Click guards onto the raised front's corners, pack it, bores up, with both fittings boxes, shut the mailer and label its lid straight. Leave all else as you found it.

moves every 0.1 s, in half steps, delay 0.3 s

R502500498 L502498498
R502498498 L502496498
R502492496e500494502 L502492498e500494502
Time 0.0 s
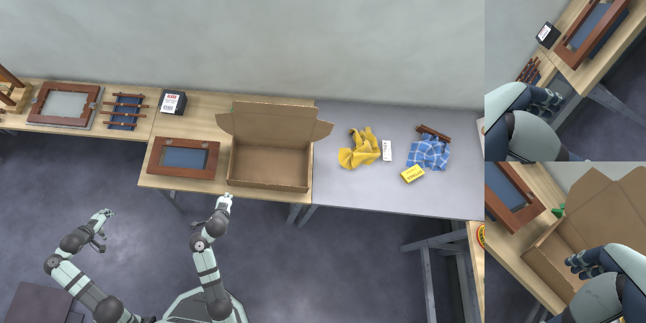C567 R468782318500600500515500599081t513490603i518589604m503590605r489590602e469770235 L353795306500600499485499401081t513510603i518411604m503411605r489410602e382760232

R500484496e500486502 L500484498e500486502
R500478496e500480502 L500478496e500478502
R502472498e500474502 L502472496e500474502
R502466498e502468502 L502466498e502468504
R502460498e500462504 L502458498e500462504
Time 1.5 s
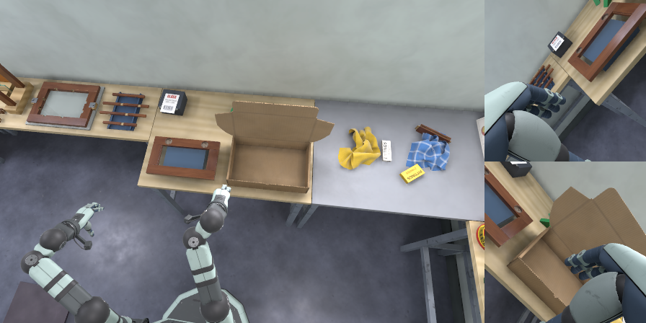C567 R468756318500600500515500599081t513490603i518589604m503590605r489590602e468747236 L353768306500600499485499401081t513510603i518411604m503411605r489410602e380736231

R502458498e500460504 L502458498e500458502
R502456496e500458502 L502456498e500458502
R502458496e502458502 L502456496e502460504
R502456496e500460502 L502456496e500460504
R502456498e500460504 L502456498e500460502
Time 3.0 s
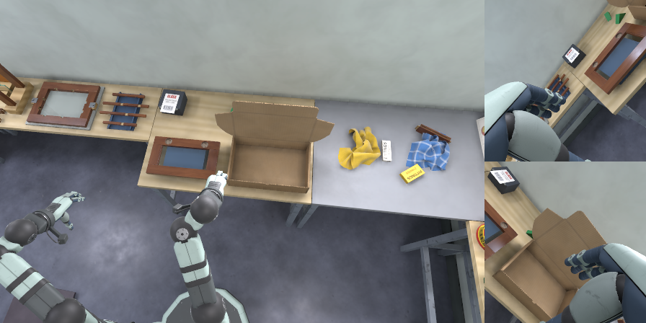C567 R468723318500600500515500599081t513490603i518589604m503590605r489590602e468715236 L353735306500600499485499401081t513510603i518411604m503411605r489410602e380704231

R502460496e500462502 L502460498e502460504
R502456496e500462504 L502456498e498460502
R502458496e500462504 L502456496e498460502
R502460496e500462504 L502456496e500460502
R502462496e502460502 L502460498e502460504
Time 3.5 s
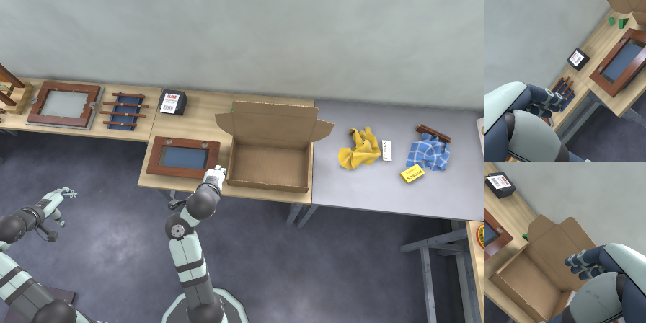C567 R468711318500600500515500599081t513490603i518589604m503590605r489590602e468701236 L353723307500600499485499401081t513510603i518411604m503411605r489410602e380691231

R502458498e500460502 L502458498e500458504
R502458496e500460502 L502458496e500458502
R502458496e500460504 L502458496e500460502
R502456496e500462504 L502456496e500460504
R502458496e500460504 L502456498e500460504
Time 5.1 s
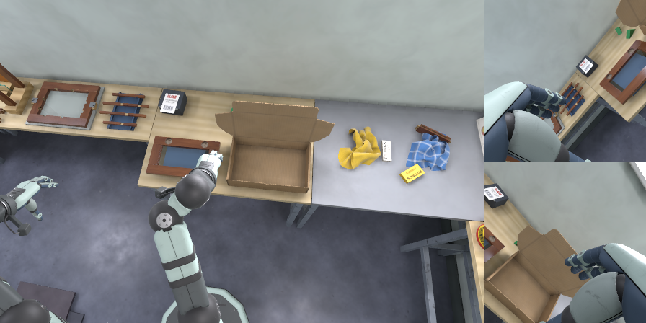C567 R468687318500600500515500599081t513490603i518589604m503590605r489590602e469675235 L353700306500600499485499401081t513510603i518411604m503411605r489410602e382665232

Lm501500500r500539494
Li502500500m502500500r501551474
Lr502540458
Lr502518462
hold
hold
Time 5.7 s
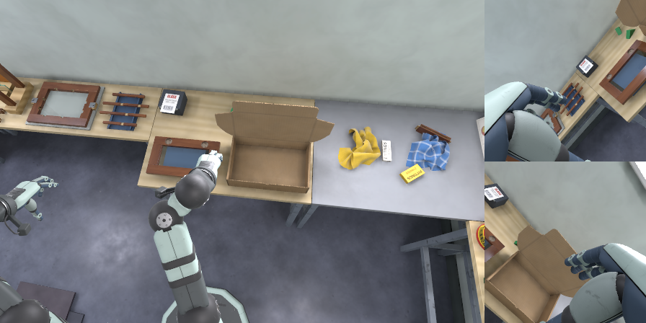C567 R468687318500600500515500599081t513490603i518589604m503590605r489590602e469675235 L353699306500600499485499401081t513510603i519411604m505411605r490457586e382665232

Lr500500497
hold
Ri501500500r500489501
Rm501500500r500467495
Ri502500500m502500500r501449473
Rr502458459
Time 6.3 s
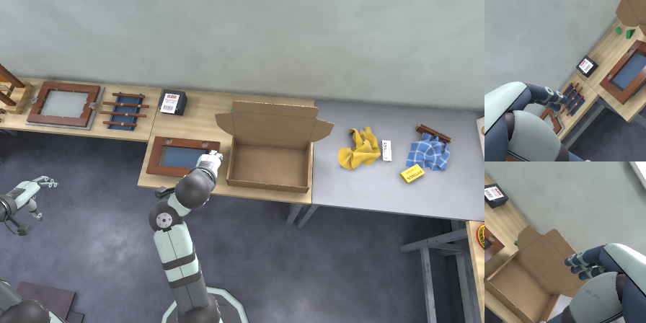C567 R468687318500600500515500599081t513490603i518589604m503590605r489587603e469675235 L353699306500600499485499401081t513511603i520411604m505411605r492467556e382665232

Rr502480461
hold
hold
hold
Rr500500499 B502497502
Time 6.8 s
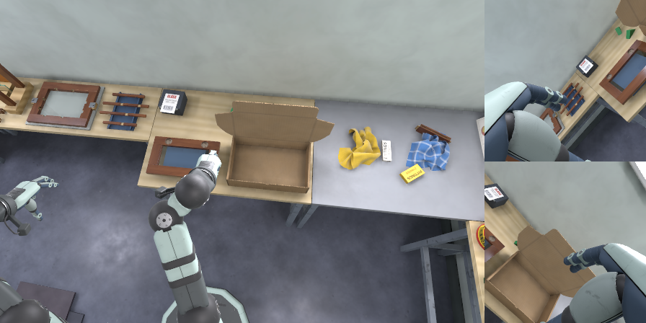C567 R468687318500600500515500599081t513490603i520589604m505590605r492534560e469675235 L353699306500600499485499401081t513511603i520411604m505411605r492467556e382665232

B508489507
B516479513
B523470519
B529462524
B534456529
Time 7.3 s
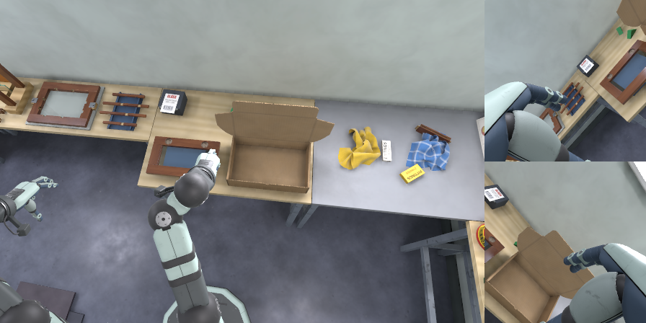C567 R468686319501600500514500599081t513489603i520589604m505590605r492534556e471675237 L353699306501600499487500401081t513511603i520411604m505411605r492467556e383665232

B538451532
B540450533
B540449533
B538451532
B536454530
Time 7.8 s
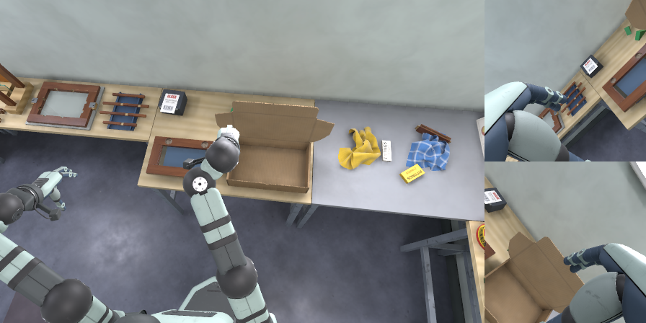C567 R481687339500600500504500600081t513489603i520589604m505590605r492534556e489675255 L368699314500600499497499400081t513511603i520411604m505411605r492467556e402665242

B532459527
B526465523
B519474516
B513483510
hold
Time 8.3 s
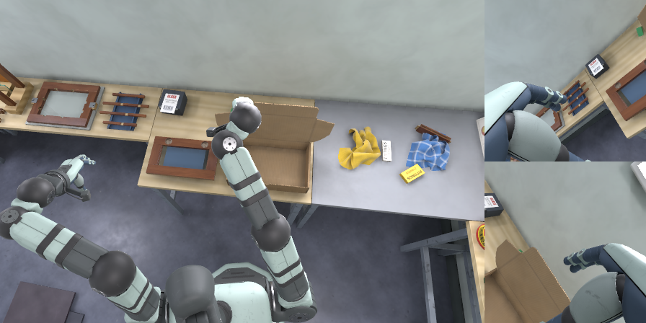C567 R490687360500600500492500600081t513489603i520589604m505590605r492534556e508675278 L381699323500600499508499400081t513511603i520411604m505411605r492467556e423665255

hold
hold
hold
hold
hold
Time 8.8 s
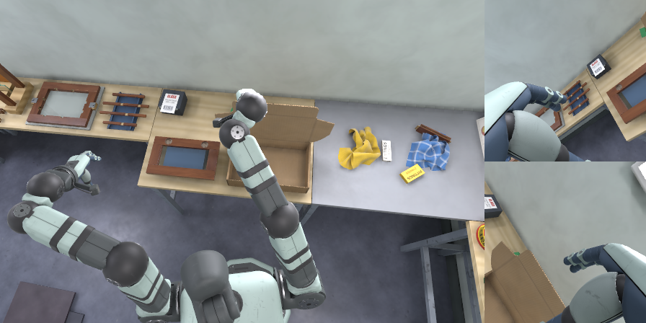C567 R491687365500600500490500599081t513489603i520589604m505590605r492534556e513675285 L383699325501600499511499401081t513511603i520411604m505411605r492467556e430665260

hold
hold
hold
hold
R512514508t500502501i500496501m500498500 L496508502504522498500t500498501i500504501m500502500e464498491
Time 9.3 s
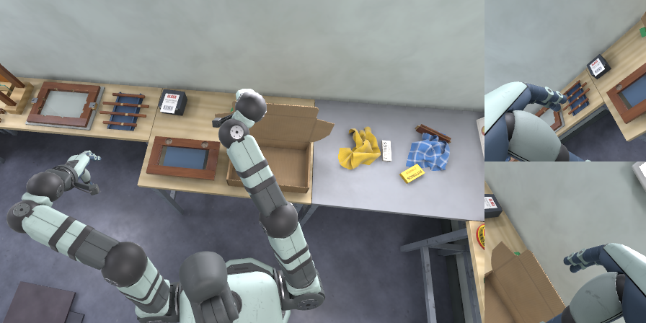C567 R492687365500600499490501600081t513489603i520589604m505590605r492534556e513675286 L383699326500600499511499401081t513511603i520411604m505411605r492467556e429665260

R523528523502498500500t500505501i500492501m500495500 L496520510508544498500t500495501i500508501m500505500e431496483
R525534527t500508501i500490501m500492500 L513538514510552494500t500492501i500510501m500508500e439500484
R523534525504500502500t500510501i500490500m500490500 L537554515512552492500t500490501i500510500m500510500e460502494
R527532525504500502500t500510500i500490500m500489500 L559568516516548489500t500490500i500510500m500511500e476502499
R529530523504500502500t500511500i500490500m500489500 L575576517517542485500t500489500i500511500m500511500e484504507
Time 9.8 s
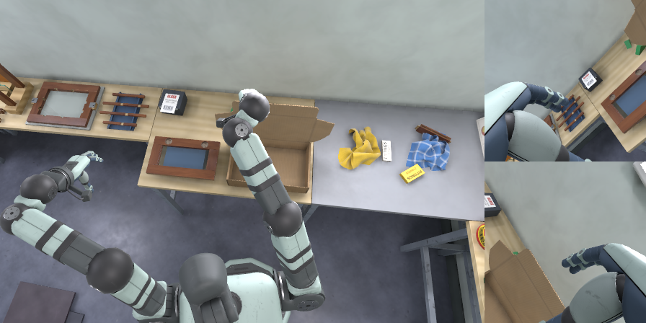C567 R494690368500600500489500599079t513493604i520582605m505586605r492534556e516675287 L382703327503600503490503401079t513507604i520418605m505414605r492467556e422665258

R529532523t500510500i500496500m500490500 L581580517517536483500t500489500i500510500m500511500e493508520
R527534525504500502500t500505500i500496500m500495500 L581584517519528483500t500490500i500504500m500507500
R523534527t499500500i500500499m500499500 L579582517519522483500t500496500i500503500m500505500
R523532525504500500500t500506499i500495499m500497499r500500499 L581582517517516483500t500497500i500502500m500504500e485514531
R525532523504502500500t500501500i500499500m500498500r499500500 L581582515517512483500t500498500i500503500m500502500e479516533
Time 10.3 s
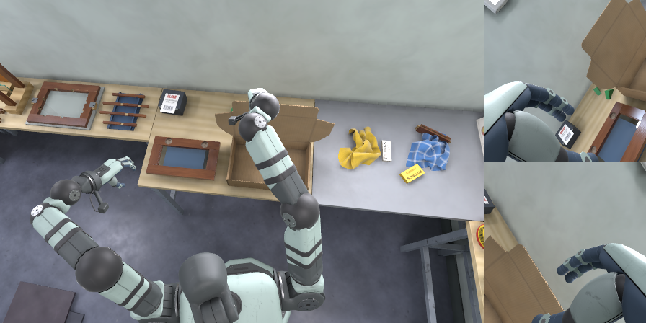C567 R501700376499600503489497599048t513509605i520570606m505570605r492534556e526676291 L400723332518597514453521414046t513491605i520434606m505431605r492467556e416666258

R525530523504502502500t500502500i500498501m500498500 L581582513517506483500t500488498i500507499m500506499r500499498
R525532523504502502500t500499500i500501500m500500501 L583582515517500483500t500499500i500500499m500501500r500499500
R527532525504502502500i500501500 L583580517515496485500i500498500r500500501
R525534525504504502500r501500500 L583580517516494489500e480542561
R525532525504504500500 L585580515514490491500t500502500e476550563
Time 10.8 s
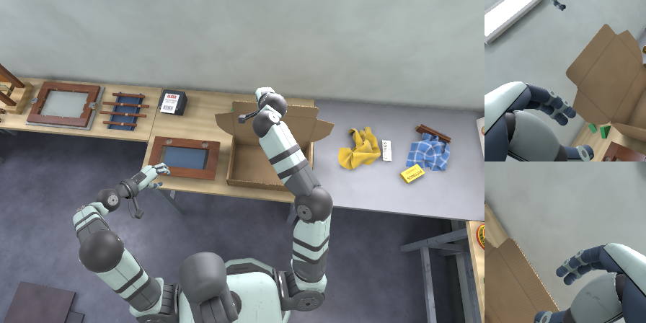C567 R507709384499600507490493599043t513511604i520566605m505567605r491534555e537679296 L425748338537589528450544425030t513481604i520439605m505438605r492466554e413671271

R523532523504504500500 L585580513512486492500e493562574
R523530523504506500500 L583578515510484494500e513572582
R525532523504506502500 L587580515508482496500e533580583
R525532525504504502500 L589578515506480498500
R525532525504506500500 L589578515504478502500
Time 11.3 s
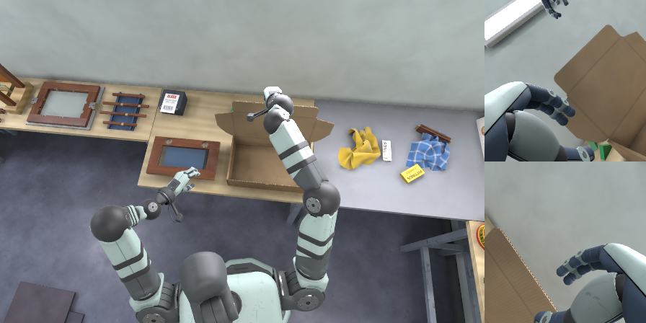C567 R513718391499600510494490599044t513511604i520568605m505568606r492534556e541682299 L445768343540582541460556427037t513486604i520436605m505436605r492466556e411682285

R525532523504508500500 L585576513502478504500
R519526517502506500500 L574564509500480504500e555540524
R517520513502504500500 L562550508500484504500e481546521
R510518512504504500500 L554544508500486504500e435578527
R511522516504506500500 L554550510498484504500e423620533
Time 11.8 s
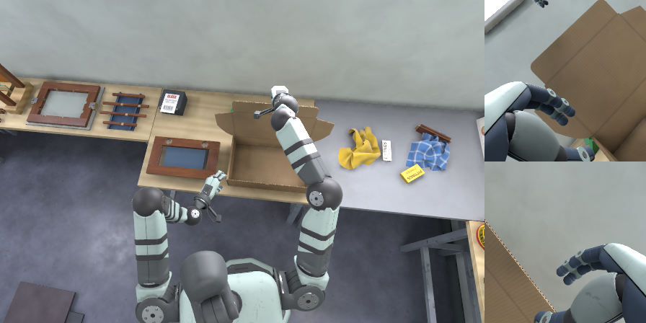C567 R520727400499599513500487599044t513511604i520568605m505568606r492534555e544688304 L470791348530581550475558422037t513486604i520436605m505436605r492466556e428703304

R515526519502506498500 L567558513496482508500e449654528
R521530523502508498500 L577564517496482510500e495664518
R523530523502510500500 L587570515494482510500e542654504
R525530523504510500500 L592572510492484510500e576628493
R525530521504510498500 L596570508492486508500e595604482
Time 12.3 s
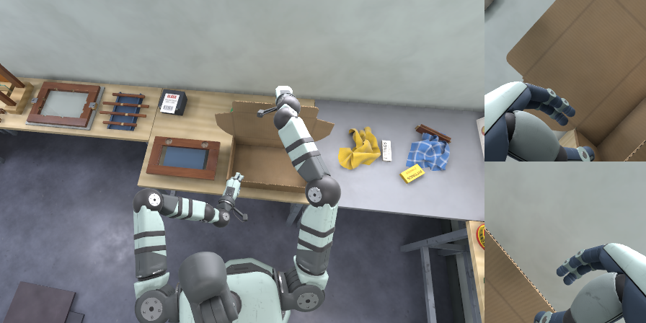C567 R524734405501599515505485599044t513511604i520568605m505568606r492534555e544692307 L488806352518583553484555418037t513486604i520436605m505436605r492466556e416736311

R517524515 L576554505494490506500e583570481
R504510506 L536524501e546528488
Le512504498
L498496496
hold
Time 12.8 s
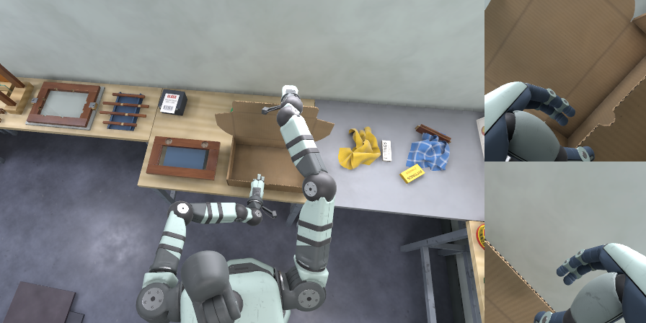C567 R530741411502599517512483598044t513511604i520568605m505568606r492534555e543698311 L507822355506587549490549413037t513486604i520436605m505436605r492466556e435759308

R500500496
R502500496500502500500
R502500494 L502496498
hold
hold
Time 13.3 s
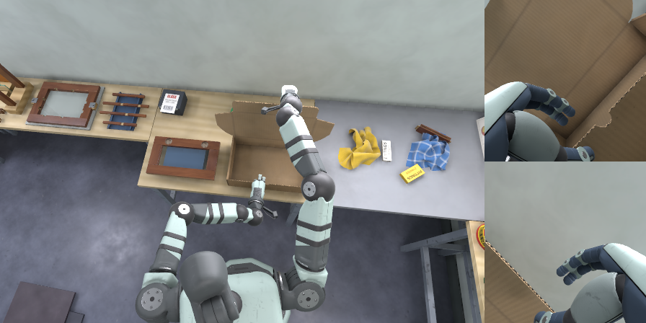C567 R529741411502599517511483598044t513511604i520568605m505568606r492534555e543698311 L507822355506587549490549414037t513486604i520436605m505436605r492466556e435759308

hold
hold
R498522498 L498512502
R496546500 L498526508502500500500
R498556500502500500500 L498532510
R498554502 L496530510
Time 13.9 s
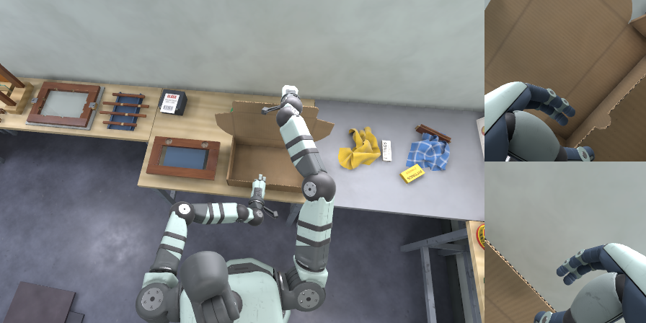C567 R529741411502599517512483598044t513511604i520568605m505568606r492534555e543697311 L508821355506587549490550414037t513486604i520436605m505436605r492466556e435759308

R498554500 L496530508
R496548500 L496526506
R496530498 L498516504
R496524496
R496524500496498502500
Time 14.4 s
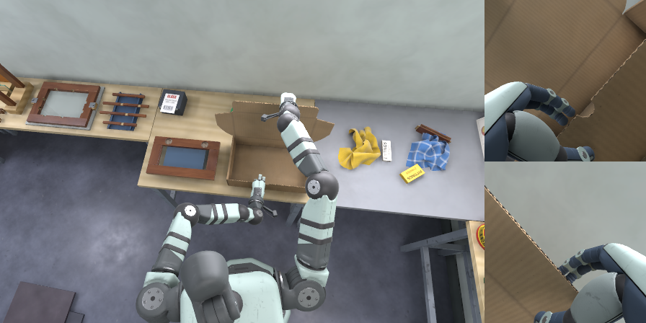C567 R529755412502598517512482598044t513511604i520568605m505568606r492534555e546702313 L507830358506587550490550414037t513486604i520436605m505436605r492466556e439760307

Rr499499502 L498502502
hold
R496524496
Rr500500503
L496500502
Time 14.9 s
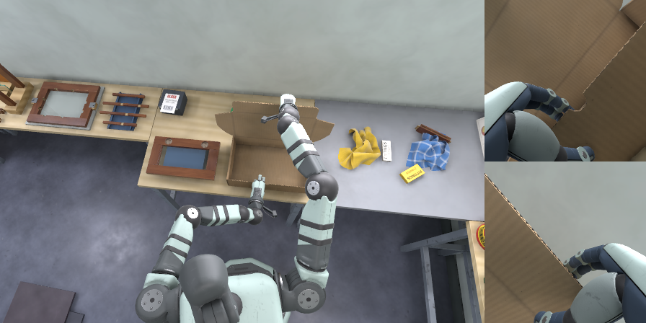C567 R529756413502598519512481597044t513511604i520568605m505568606r492534554e546703314 L507832358506586550489550414037t513486604i520436605m505436605r492466556e440761306

Rr500499504
Rr500499504 L496500502
hold
hold
hold
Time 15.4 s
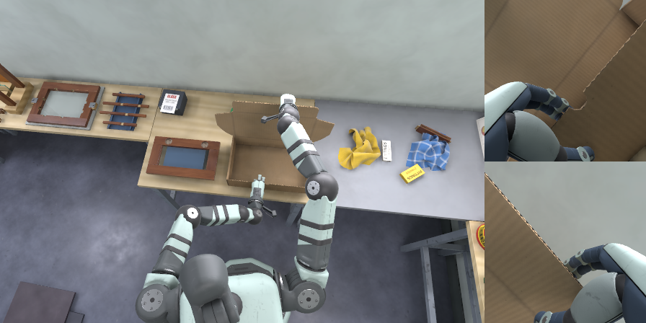C567 R529756412503598519512481597044t513511604i520568605m505568606r491534554e546703314 L507832358506586550489550414037t513486604i520436605m505436605r492466556e440761306

Lt500496500i500503500m500503500
Rr501499504 Lt500495500i500505500m500505500
Lt500495500i500505500m500505500
Lt500495500i500505500m500505500
Lt500496500i500505500m500505500
Lt500496500i500505500m500505500
Rr499500503 Lt500496500i500505500m500505500
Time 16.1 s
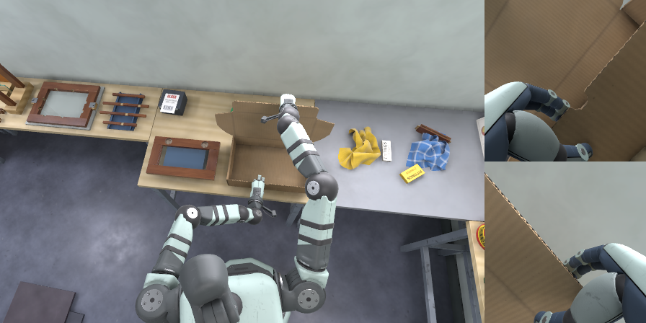C567 R529756412503598519512481597044t513511604i520568605m505568606r492533555e546703314 L507832358506586550489550414027t513481604i520441605m505441605r492466556e440761306

Lt500496500i500505500m500505500
Lt500496500i500505500m500505500
Lt500495500i500505500m500505500
Lt500495500i500506500m500505500
Lt500495500i500506500m500505500
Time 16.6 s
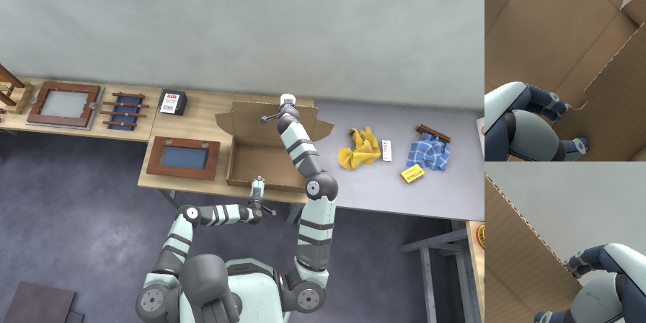C567 R529756412503598519512481597044t513511604i520568605m505568606r492533556e546703314 L507832358506586550489550414015t513475605i520448605m505448605r492466556e440761306

Lt500495500i500506500m500505500
Lt500496499i499504499m500501499r500500499
Rr500501502 Lt501488495i498508496m500504497r500500498
Lt502479491i496513494m499507495r500500497
Lt503477490
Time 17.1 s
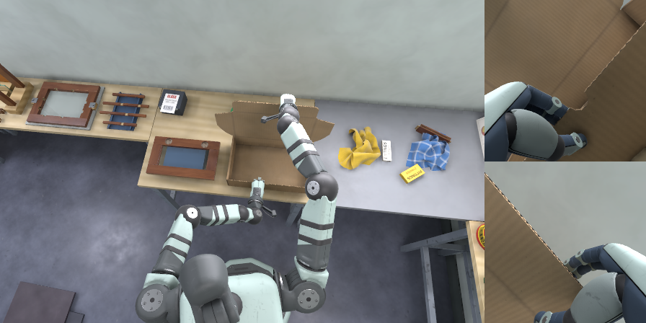C567 R529756412503598519512481597044t513511604i520568605m505568606r491533556e546703314 L507832358506586550490550414004t513471605i521452607m505456606r492466556e440761306

Lt503478491m499508496r500500498
Rr500499503 Lr500500498
Li499508497m500509495r500500498
Lt503479491r500500498
hold
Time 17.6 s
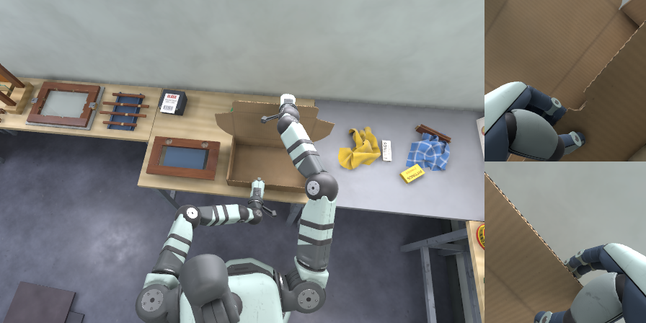C567 R529756412503598519512481597044t513511604i520568605m505568606r491534555e546703314 L507832358506587549489550414000t513469604i518457605m504457604r492466552e440761306

R496524494 Lr500500498
R495524486
R493524482
R493524480r501499502e520506499 Lt502479491r500499498
R491524470
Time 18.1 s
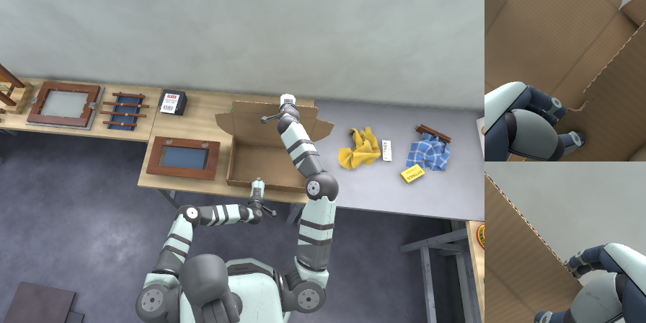C567 R529756411503598519512481597044t513511604i520568605m505568606r492534555e547703313 L507832358506587549489550414000t512469604i519457605m502457604r492466549e440761306

R490526450
R487526434r500499503
R487528430 Lr500499499
R485530433
R485532433
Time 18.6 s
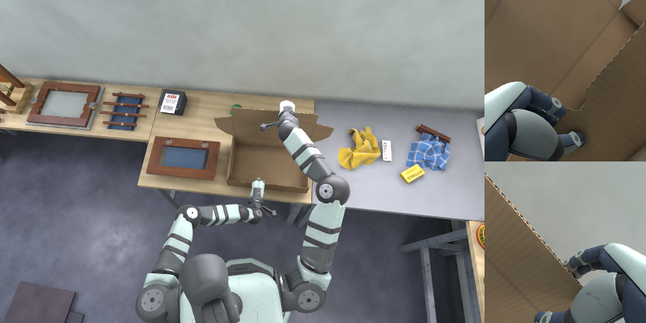C567 R528756401503598519512481597044t513511604i520568605m505568606r493533555e555698309 L507832358506587549489550414000t512469604i519457605m502457604r492465547e440761306

R485534435r499500502
R487536434
R489538434
R490538436r499501502
R490540438496500502500e520510493
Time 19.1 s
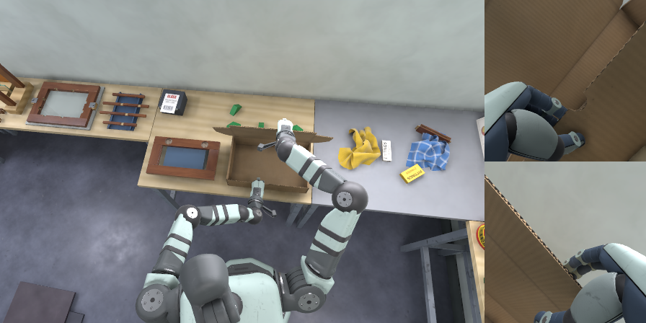C567 R526760386503598519512481597044t513511604i520568605m505568606r492533556e562695304 L507832358506587549489550414000t512469604i519457605m502457604r492464546e440761306

R490542440r500501501
R492534452
R495520474m500500499
Rr500501501
Lt502479491m502510494
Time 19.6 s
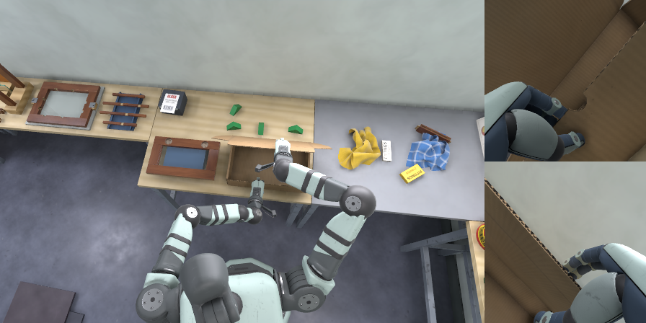C567 R524769370503598518512481598044t513511604i520568605m505568606r491533556e567695301 L506832358506587549490550414000t512469604i519457605m502457604r492464546e439761306

R500502496
R500504492 Lt501488496i499504498m501506497
R497508486 Lt500499500i500501500m499501500
R497512482i500499500 Lt500501500i500499500m499500500
R497514480 Lm499499500
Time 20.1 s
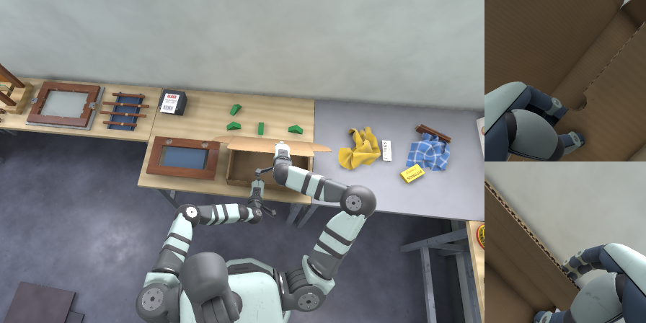C567 R523771368502598518512482598045t513511604i520568605m505568605r491534556e567695301 L506832358506587549490550414000t512469604i519457605m504457604r492464546e439761306

R497514480m501499500r501500499 Lt500500499i500499500
R497512480r500500499 Lt500501500i500499500m499499500
R495514478 L498490496t500504500i500495500m499495500
R495514480m500498501 L498470492t501509500i500488500m501490500r500501504
R495514480i500498500 L494454488t501510500i501487500m501488500
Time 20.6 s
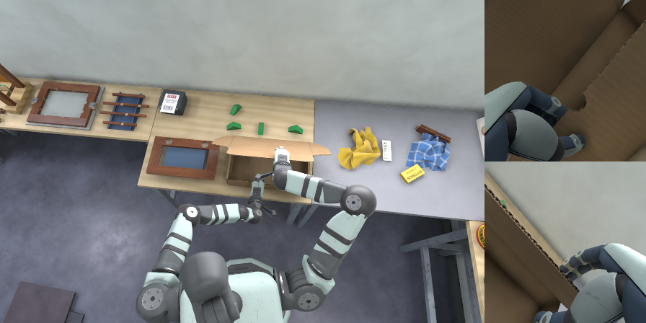C567 R523774364502598518512482598045t513511604i520568605m506568605r492534556e567696301 L507832359506587550490550414004t511471604i519454605m502455605r492464546e440761306

R495514480 L485448487t501506500i501492500m503491500r500501504
R495514480m499499500 L465452483t500502500r500501505
R495514482 L441458480
R495524474 L421462477r500500504
R492540460 L409462476r500500502
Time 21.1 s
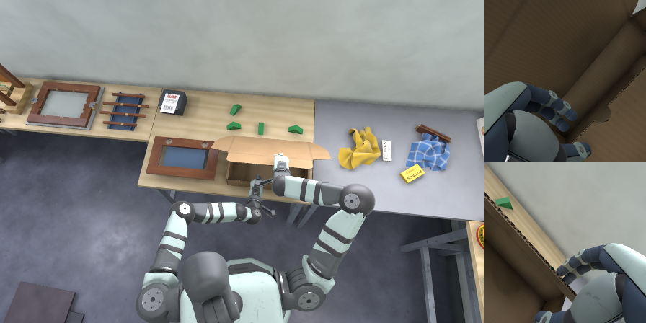C567 R523778359502598518512482598044t513511604i520567605m506567606r491534556e566696302 L503821356506586550489550414026t512481604i520442605m504442605r492466552e432757309

R492554452m500499499 L405464474m501499500
R494562452 L405466474
R494566454e472540539 L405464476
R494568460e466546541 L407466476
R495570464 L407466476
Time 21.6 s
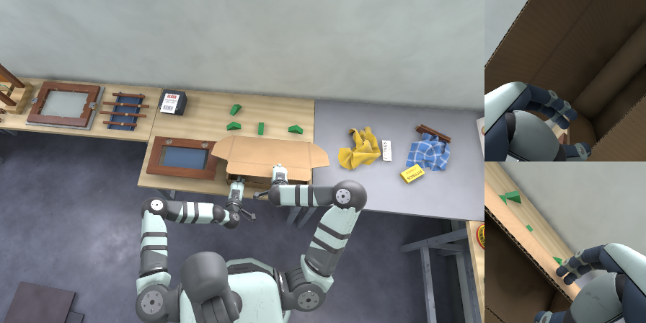C567 R521788351502598518511482598044t513511604i520567605m505568605r491534556e563698305 L482812350507586550489550414027t512481604i520442605m505441605r492466555e413749309

R497574466498502500500i500499500 L409464476m500499501
R499568472m500498500 L425472479
R499556480 L459484488
R499546486 L490496496500500502500
R502544490i500501500
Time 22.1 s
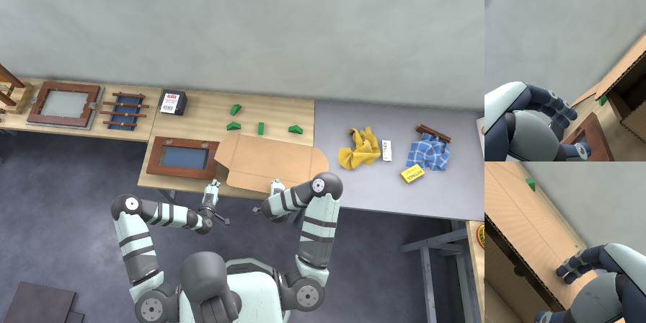C567 R520809341502598518512482598044t513511604i520567605m505568605r491534556e550713317 L455802343507586550490550414027t512481604i520442605m505441605r492466555e401718304

R500520494m499498501
R500466504e524474489
R501426514
R503414520
R501416526
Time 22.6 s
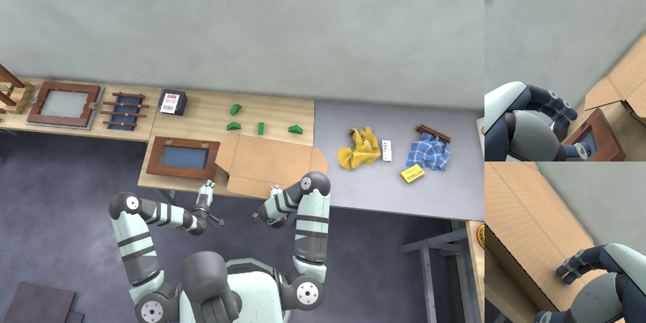C567 R520816340502598517512482598044t513511604i520568605m505568605r491534556e546720320 L454802343506587550490550414027t512481604i520442605m505441606r492466555e402716304

R501418536
R504422542500498502500m501500500
R506426546m501501499e552472458
R506428546e537478467
R506430542m500501500e525480471
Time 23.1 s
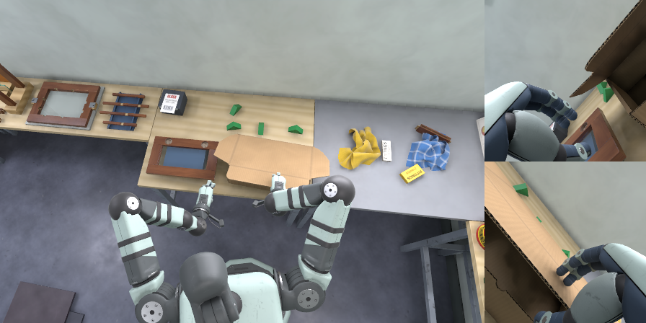C567 R521792349502598517512483598043t513511604i520568605m505566606r491534556e561700308 L454802343506587550489550414027t512481604i520442605m505441606r492466555e402716304

R503430538e517482475
R503432536
R503444530
R503472514
hold
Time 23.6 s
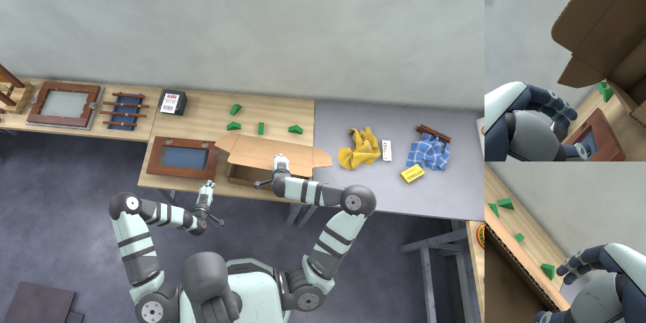C567 R522775359501599517512483598044t513511604i520568605m505567605r491534556e567695301 L454802343506587550489550414027t512481604i520442605m505441606r492466555e402716304

hold
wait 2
R498498498
R496498498 L502498496
hold
hold
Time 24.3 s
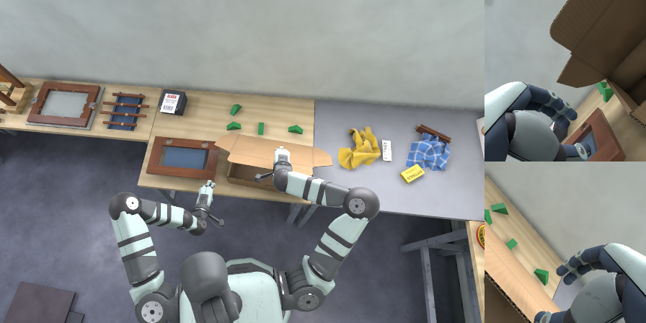C567 R523769362501599517512483598044t513511604i520568605m505567605r491534556e568693298 L454802343506587550489550414027t512481604i520442605m505441606r492466555e402716304

hold
R500486498502500498500 L463474515500490494500t500501500i500498500m500499499
R500472498 L425452533498480488500t500505500i500494500m500495499e396500446
R496464496 L406462544493472484500t500508500i500491500m500492500
R496464496 L398486546491466482500t500510500i500490500m500490500
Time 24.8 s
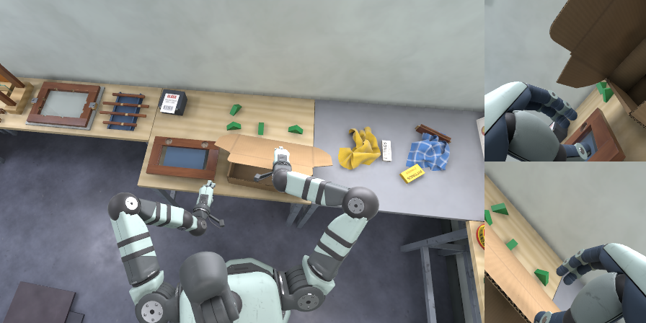C567 R523769363502598517512483598044t513511604i520568605m505567605r491534556e568693298 L454801343506587550490550414027t512481604i520442605m505441606r492466555e401717304

R498466498 L398506548489458480500t501510500i500491500m500491500
R504466500 L404514550487454480500m500494500
R506468500 L414518543485452481500
R504466498 L421518539485450481500t500501500
R500466496 L427520535487450482500
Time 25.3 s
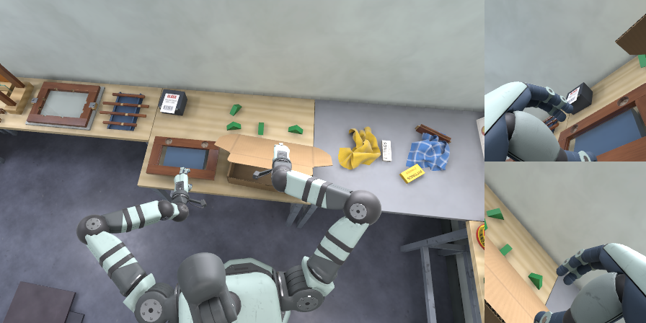C567 R522760362503598518512482598044t513511604i520568605m505567605r491534556e568690295 L428797355505589545526542413051t513492604i520429605m505429605r492466555e376726290

R498470496 L435520529489456484500
R500480498 L461512516494472490500
L488502504
hold
hold
